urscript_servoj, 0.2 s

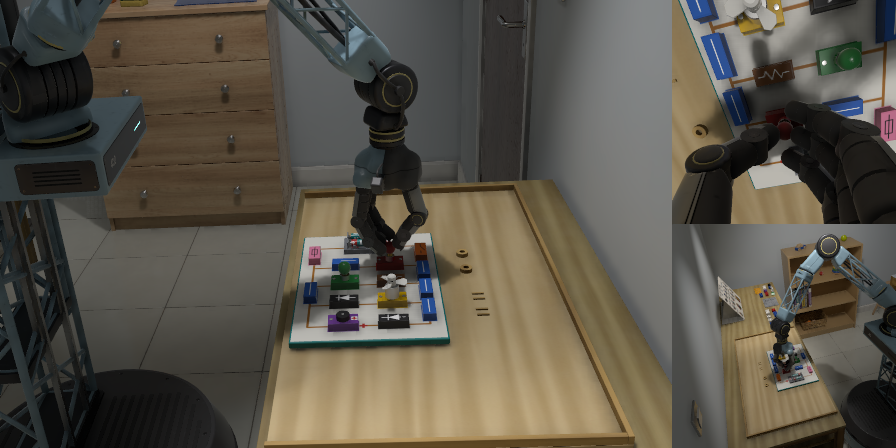R joints 44 46 40 110 -45 41 -139, 664 -148 84, 0 0 -100, -95 31 0, 10, tips 0 -17 176, 30 9 178, 0 17 178, -30 8 177. Torso joints 488. Base. Camera 578 -1379 708, -1 90 -43, 100 -2 -6
servoj([0.7657, 0.8026, 0.6912, 1.9192, -0.7805, 0.7120, -2.4228])
rq_move(237)
set_thumb([0.000, -0.017, 0.176])
set_index([0.030, 0.009, 0.178])
set_middle([0.000, 0.017, 0.178])
set_ring([-0.030, 0.008, 0.177])
set_torso([0.488])
set_base([0.000, 0.000, 0.0000])

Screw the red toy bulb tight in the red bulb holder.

servoj([0.6905, 0.7713, 0.5856, 1.9204, -0.6815, 0.6597, -2.0623])
rq_move(255)
set_thumb([0.000, -0.011, 0.175])
set_index([0.030, 0.009, 0.177])
set_middle([0.000, 0.012, 0.177])
set_ring([-0.030, 0.007, 0.177])
set_base([0.000, 0.000, -0.0003])
